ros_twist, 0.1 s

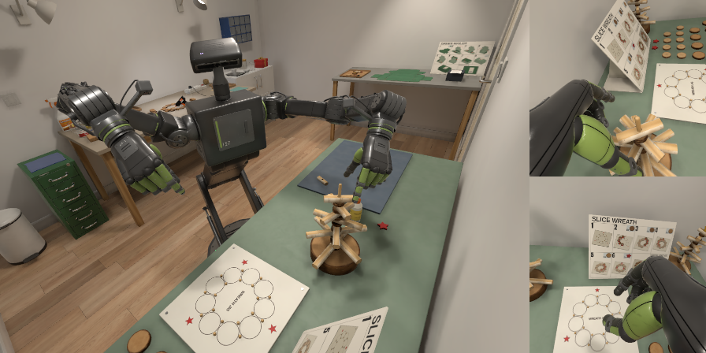R 521 -299 378, 1 43 -90, 100 0 1, 18, tips 15 23 124, 15 70 125, 6 43 75, -10 40 66, -21 39 60. L 639 101 274, -21 -36 -91, -83 56 -3, 71, tips 15 12 123, 15 -105 124, 6 -43 75, -10 -40 66, -21 -39 59. Base. Camera 1014 -321 671, -76 36 -55, 48 87 -9

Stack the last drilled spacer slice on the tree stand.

right_twist: {linear: {x: 0.000, y: 0.000, z: 0.000}, angular: {x: 0.00, y: 0.00, z: 0.00}}
right_gripper: {position: 0.018}
right_thumb: {thumb_x: 0.000, thumb_y: 0.000, thumb_z: 0.000}
right_index: {index_x: 0.000, index_y: 0.000, index_z: 0.000}
right_middle: {middle_x: 0.000, middle_y: 0.000, middle_z: 0.000}
right_ring: {ring_x: 0.000, ring_y: 0.000, ring_z: 0.000}
right_little: {little_x: 0.000, little_y: 0.000, little_z: 0.000}
left_twist: {linear: {x: -0.017, y: 0.036, z: -0.001}, angular: {x: 0.00, y: 0.00, z: 0.00}}
left_gripper: {position: 0.061}
left_thumb: {thumb_x: 0.000, thumb_y: -0.057, thumb_z: 0.005}
left_index: {index_x: 0.001, index_y: 0.064, index_z: 0.005}
left_middle: {middle_x: 0.000, middle_y: 0.000, middle_z: 0.000}
left_ring: {ring_x: 0.000, ring_y: 0.000, ring_z: 0.000}
left_little: {little_x: 0.000, little_y: 0.000, little_z: 0.000}
cmd_vel: {linear: {x: 0.000, y: 0.000}, angular: {z: 0.00}}
